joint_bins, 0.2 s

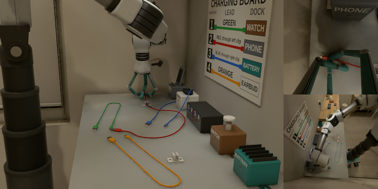R joints 58 9 -83 68 -122 68 10, 529 131 -17, 12 15 -98, -62 -76 -20, 30, tips 0 53 154, 5 -1 163, -5 -2 162. Torso joints 448. Base. Camera -8 -1017 362, 40 88 -27, 91 -41 0

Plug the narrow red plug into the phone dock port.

129 128 129 131 125 133 144 58 128 128 128 128 128 128 128 128 128 128 128 128 128
